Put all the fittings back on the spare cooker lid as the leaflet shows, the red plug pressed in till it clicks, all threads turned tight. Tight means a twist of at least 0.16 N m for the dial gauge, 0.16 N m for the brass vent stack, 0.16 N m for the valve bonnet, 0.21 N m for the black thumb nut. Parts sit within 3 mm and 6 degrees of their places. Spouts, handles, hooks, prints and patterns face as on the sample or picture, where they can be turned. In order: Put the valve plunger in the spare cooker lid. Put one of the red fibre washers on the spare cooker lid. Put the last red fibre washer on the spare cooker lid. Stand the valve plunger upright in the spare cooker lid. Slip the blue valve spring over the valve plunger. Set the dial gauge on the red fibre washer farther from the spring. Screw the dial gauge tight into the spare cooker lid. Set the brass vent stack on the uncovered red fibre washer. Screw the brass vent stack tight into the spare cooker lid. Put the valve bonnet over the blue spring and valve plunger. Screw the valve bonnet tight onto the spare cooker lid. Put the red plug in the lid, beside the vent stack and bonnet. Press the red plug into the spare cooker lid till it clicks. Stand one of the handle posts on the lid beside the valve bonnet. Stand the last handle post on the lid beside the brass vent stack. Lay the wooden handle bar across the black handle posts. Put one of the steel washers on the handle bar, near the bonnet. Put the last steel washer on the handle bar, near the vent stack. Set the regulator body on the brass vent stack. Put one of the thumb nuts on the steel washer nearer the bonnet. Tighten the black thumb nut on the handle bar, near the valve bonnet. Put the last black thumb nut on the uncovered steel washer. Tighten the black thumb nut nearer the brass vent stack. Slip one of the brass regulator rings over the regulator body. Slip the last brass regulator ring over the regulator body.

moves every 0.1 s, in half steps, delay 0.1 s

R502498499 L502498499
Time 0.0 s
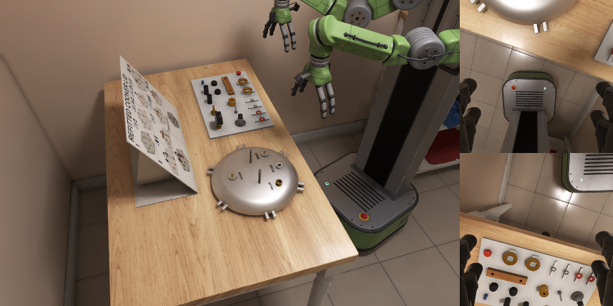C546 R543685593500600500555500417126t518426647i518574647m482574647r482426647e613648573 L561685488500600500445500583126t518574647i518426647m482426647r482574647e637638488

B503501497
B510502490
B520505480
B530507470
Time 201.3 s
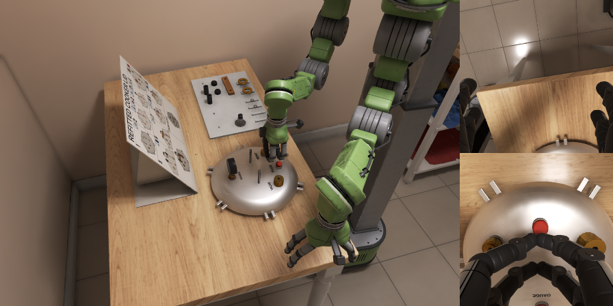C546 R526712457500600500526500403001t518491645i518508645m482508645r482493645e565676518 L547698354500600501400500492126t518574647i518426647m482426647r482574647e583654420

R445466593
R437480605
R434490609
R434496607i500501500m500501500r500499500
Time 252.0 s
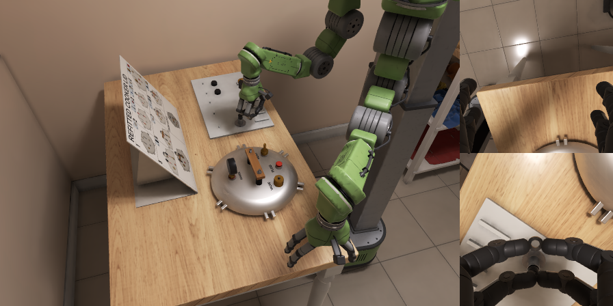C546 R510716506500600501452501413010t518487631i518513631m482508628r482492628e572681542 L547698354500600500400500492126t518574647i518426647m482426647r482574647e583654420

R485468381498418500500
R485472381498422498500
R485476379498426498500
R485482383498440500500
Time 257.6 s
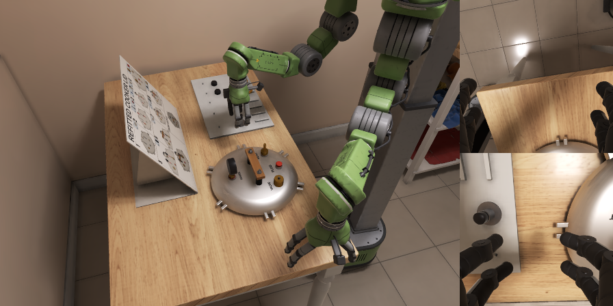C546 R499712502500600499526499404056t518459647i518531647m482533647r482467647e562675538 L547698354500600501400500492126t518574647i518426647m482426647r482574647e583654420

R493524566t500511500i500495500m500494500r500506500
R493526566t500512500i500496500m500494500r500506500
R495526562t500512500
R495528552t500502499i500493498m500492498r500508498
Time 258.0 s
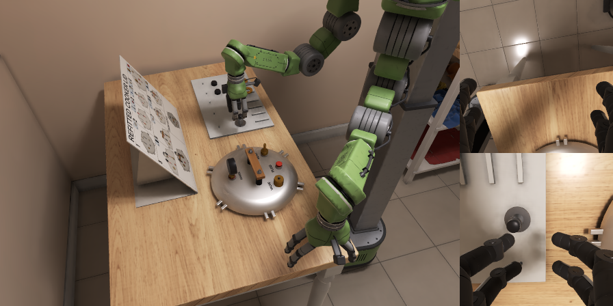C546 R497717515500600499526499404038t518471647i518525647m482525647r482475647e565677542 L547698354500600501400500492126t518574647i518426647m482426647r482574647e583654420

R496528537t500502500i500499500m500499500r500501500
R499516518t500502500r500499500
R501504506
Rm500501500e513458504
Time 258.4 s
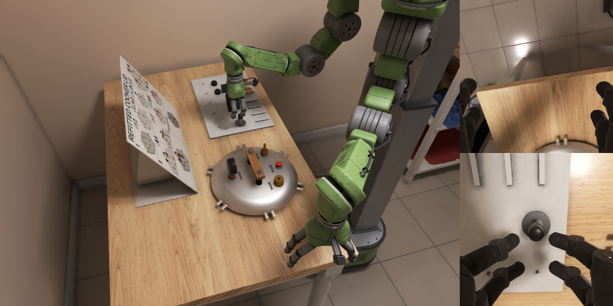C546 R496721521500600500526500404031t518476647i518522647m482523647r482477647e567680544 L547698354500600501400500492126t518574647i518426647m482426647r482574647e583654420

Ri500501500
R502502502
R500512502
R500524502500500502500
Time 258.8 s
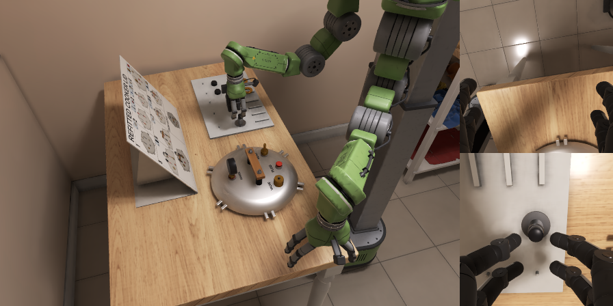C546 R497722521500600500526500404031t518476647i518523647m482523647r482477647e567680544 L547698354500600501400500492126t518574647i518426647m482426647r482574647e583654420

R500526502
R502522502
hold
hold
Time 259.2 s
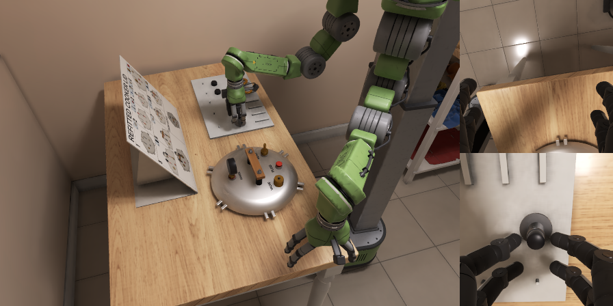C546 R496727521500600500526500404031t518476647i518523647m482523647r482477647e568682545 L547698354500600501400500492126t518574647i518426647m482426647r482574647e583654420

R500500502
hold
Rt500503500i500497500m500497500r500503500
R502498502t500508500i500491500m500492500r500509500
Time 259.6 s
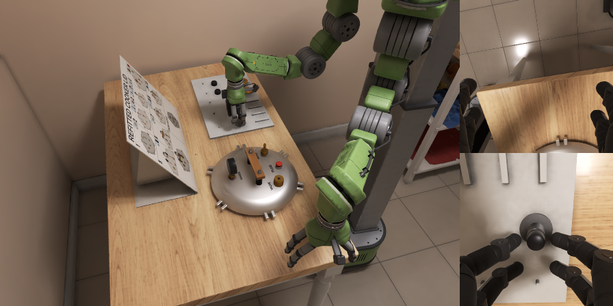C546 R496727521499600500526500404030t518477647i518523647m482523647r482477647e568682545 L547698354500600501400500492126t518574647i518426647m482426647r482574647e583654420

Rt500504500i500497500m500497500r500503500
Rt500507498i500490497m500490497r500511497
Rt500502500i500498500m500498500r500503500
Rt500504500i500496500m500496500r500504500
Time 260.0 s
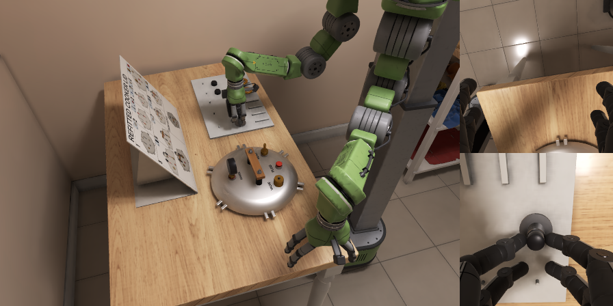C546 R497727521499600500526500404017t518483646i518516646m482515645r482486645e568682545 L547698354500600501400500492126t518574647i518426647m482426647r482574647e583654420

Rt500498501i500502501m500498501r500502501
Rt500505498i500492497m500493497r500507497
Rt500513494i500480491m500482492r500518491
Rt500521489i500470484m500474485r500527484
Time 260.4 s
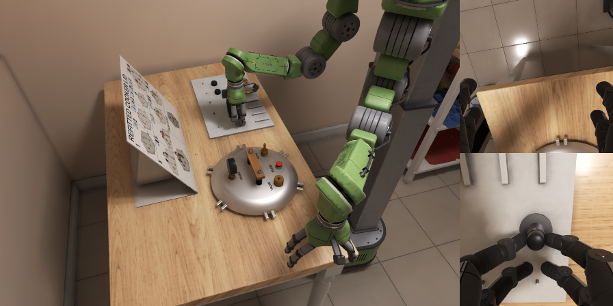C546 R497727521499600500526500404016t518484646i518515646m482511645r482490645e568682545 L547698354500600501400500492126t518574647i518426647m482426647r482574647e583654420

Rt500521489i500471484m500478487r500522487
Rt500522490i500470484m500479488r500521488
Rt500521491m500480489
Rr500520489
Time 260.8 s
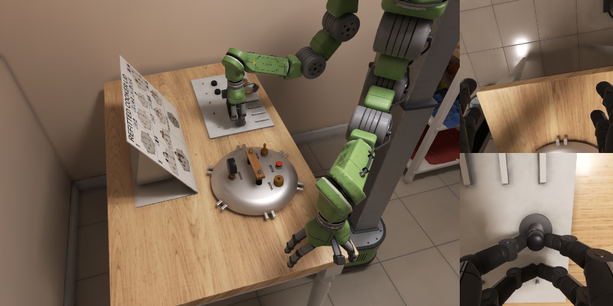C546 R496727521499600500526500404013t518486646i518514645m482506642r482495642e568682545 L547698354500600501400500492126t518574647i518426647m482426647r482574647e583654420

hold
R500496502
R502480500
R505462493
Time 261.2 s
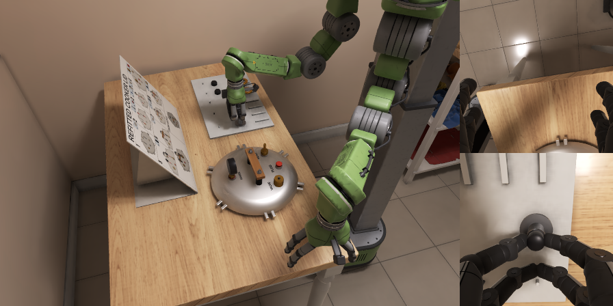C546 R496725521499600500526500404013t518486646i518514645m482506642r482495642e568682544 L547698354500600501400500492126t518574647i518426647m482426647r482574647e583654420

R515448471
R525438445
R531438423
R537444410
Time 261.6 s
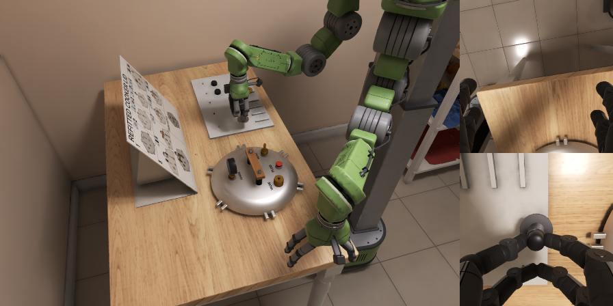C546 R500715512499600500526500404013t518486646i518514645m482506642r482495642e567679543 L547698354500600501400500492126t518574647i518426647m482426647r482574647e583654420

R540450404
R539454402
R541460399
R541468399
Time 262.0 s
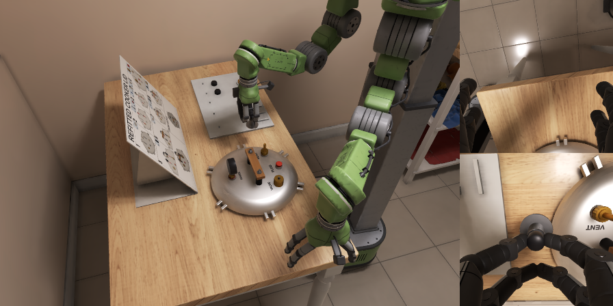C546 R509703488499600501526501404013t518486646i518514645m482506642r482495642e565669533 L547698354500600501400500492126t518574647i518426647m482426647r482574647e583654420

R540480406
R534492417
R524506443
R515516469
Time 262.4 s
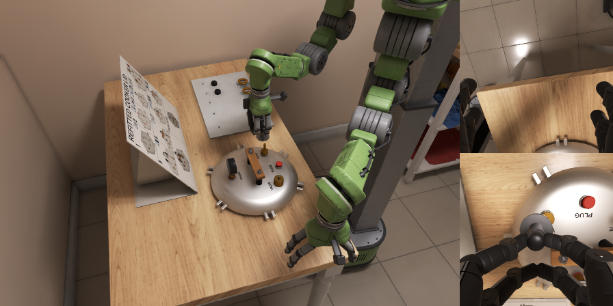C546 R516701470499600501526501404013t518486646i518514645m482506642r482495642e564666526 L547698354500600500400500492126t518574647i518426647m482426647r482574647e583654420

R506514489
hold
hold
hold
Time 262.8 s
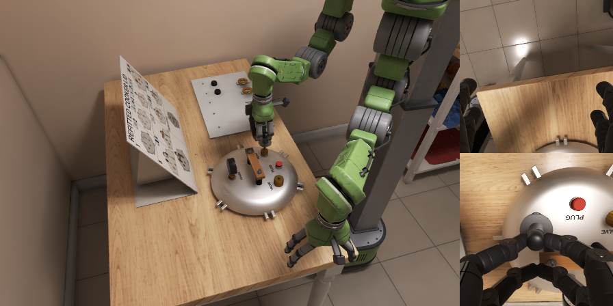C546 R517704468499600500526500404013t518486646i518514645m482506642r482495642e563669523 L547698354500600500400500492126t518574647i518426647m482426647r482574647e583654420

hold
R502500502
R502502502
R501506504
R501508504e500500500
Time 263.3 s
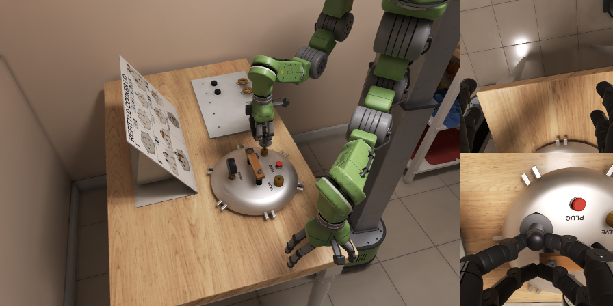C546 R517704468499600500526500404013t518486646i518514645m482506642r482495642e563669523 L547698354500600501400500492126t518574647i518426647m482426647r482574647e583654420

R501508504e500498500
R502510502e500500500
R502510502e500502500
R502508502e500502500
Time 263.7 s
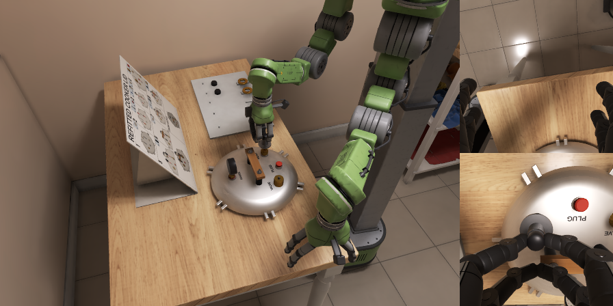C546 R517707468500600500526500404013t518486646i518514645m482506642r482495642e564670524 L547698354500600501400500493126t518574647i518426647m482426647r482574647e583654420

R502508502e500500500
R503508504e500498502
R503508504
R500510502
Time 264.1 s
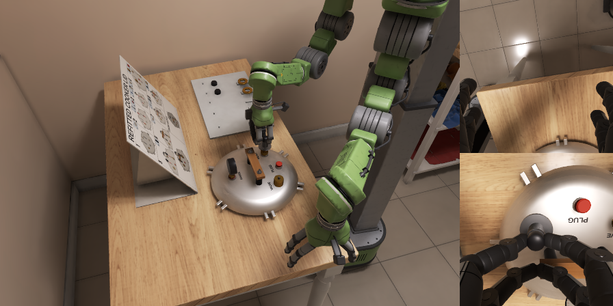C546 R517709468499600500526500404013t518486646i518514645m482506642r482495642e564670525 L547698354500600501400500493126t518574647i518426647m482426647r482574647e583654420

R500508502
R500506502
R502504502
hold
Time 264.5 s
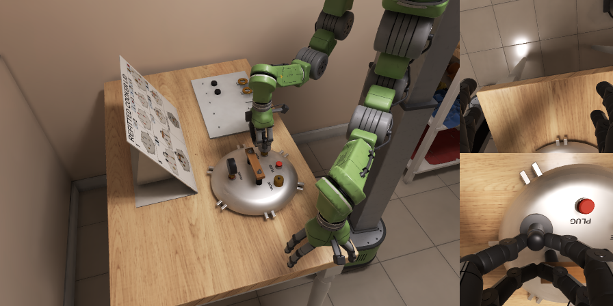C546 R517711468499600500526500404013t518486646i518514645m482506642r482495642e564671525 L547698354500600501400500493126t518574647i518426647m482426647r482574647e583654420

hold
Rt500516493i500477490m500484492r500516492
Rt500506498i500492497m500494498r500506498
R500496502t500499500i500501500m500501500r500499500
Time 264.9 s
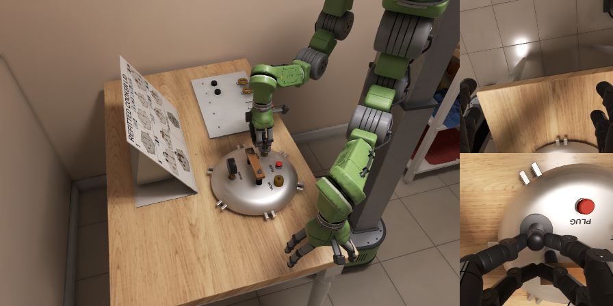C546 R517711468499600500526500404014t518485646i518515646m482506643r482495643e564671525 L547698354500600501400500492126t518574647i518426647m482426647r482574647e583654420

R500494502t500499500
R503480504t500498499i500501499m500501499r500498499
R500466510t500498500i500501500m500502500r500498500
R487464539t500494500i500505500m500508501r500492501
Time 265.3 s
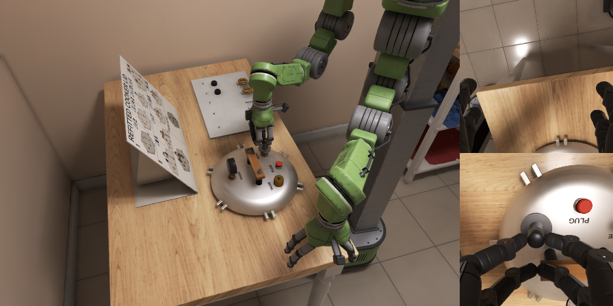C546 R517707468499600500526500404018t518483646i518517646m482508643r482493643e564669525 L547698354500600501400500492126t518574647i518426647m482426647r482574647e583654420

R474474572500496498500t500492501i500509501m500514503r500485503
R464488598500486498500m500514503r500485503
R458500609502474500500t500496500m500511502r500488502
R457508611502462502500
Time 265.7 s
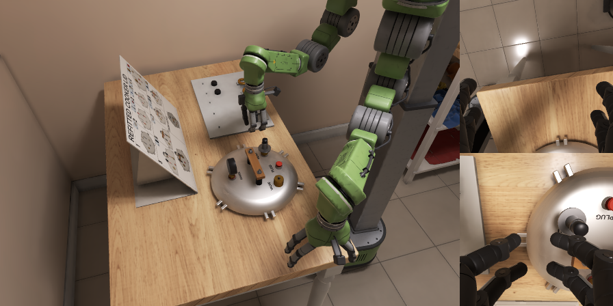C546 R510704487500600499536499407034t518475647i518525646m482522646r482478646e566667534 L547698354500600501400500492126t518574647i518426647m482426647r482574647e583654420

R458512609502452502500r500496501
R458516609502446500500i500501500m500502501
R458518609502446500500
R458520609500446502500
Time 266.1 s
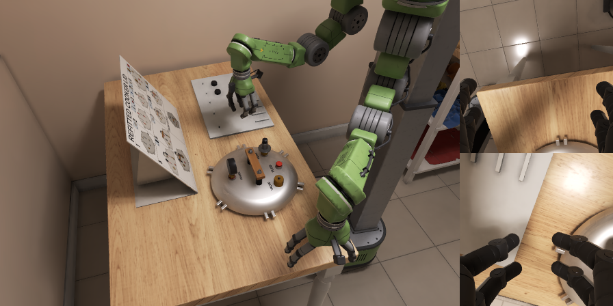C546 R500707511500600500568499427036t518474646i518526647m482526647r482474646e567666542 L547698354500600501400500492126t518574647i518426647m482426647r482574647e583654420

R458522609500446502500
R458524609502448502500
R458526609502448502500
R458526609502446502500
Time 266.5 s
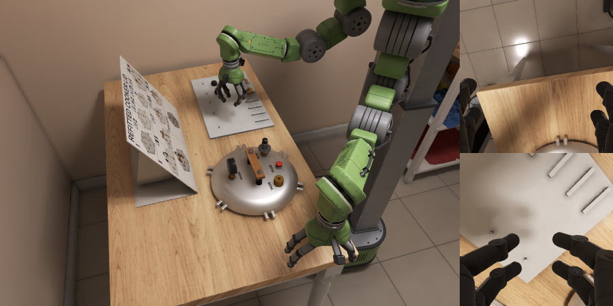C546 R491712534500600499591499459036t518474646i518526647m482526647r482474647e565665547 L547698354500600501400500492126t518574647i518426647m482426647r482574647e583654420

R458528607502446502500
R458532605500452502500
R460536605500460502500
R464538596502474502500
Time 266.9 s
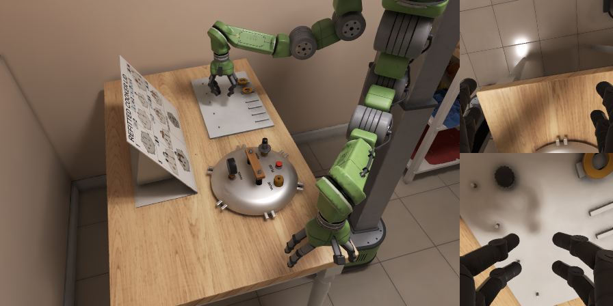C546 R482720557500600499600499494036t518474646i518526647m482526647r482474647e558665552 L547698354500600501400500492126t518574647i518426647m482426647r482574647e583654420

R468538583502486502500
R478536559
R488530535
R494516513
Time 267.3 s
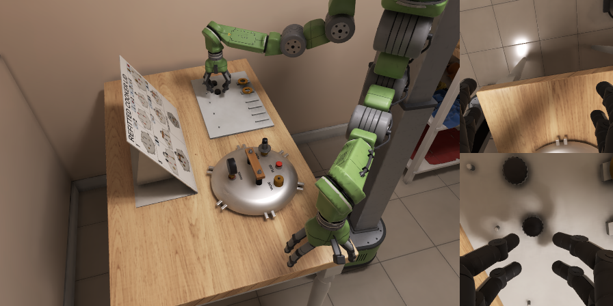C546 R477727570501600500600499501036t518474646i518526647m482526647r482474647e552666557 L547698355500600500400500492126t518574647i518426647m482426647r482574647e583654420

R498504502
hold
hold
hold
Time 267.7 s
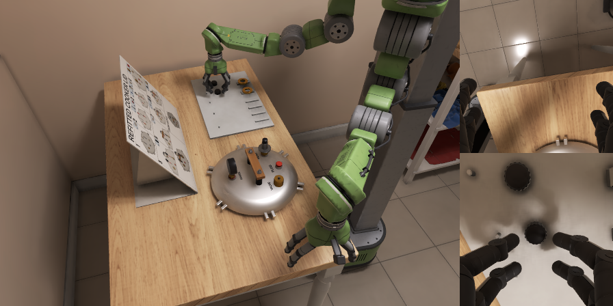C546 R476728571500600500600500500036t518474646i518526647m482526647r482474647e552666557 L547698354500600501400500492126t518574647i518426647m482426647r482574647e583654420

hold
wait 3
R500512500e498516500
R500524500e498520500
R502524500e498512500
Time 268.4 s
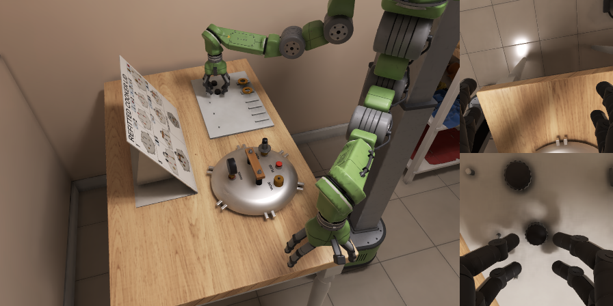C546 R476731570500600500600500500036t518474646i518526647m482526647r482474647e552669557 L547698354500600501400500492126t518574647i518426647m482426647r482574647e583655420

R502518502
R502512502
hold
hold
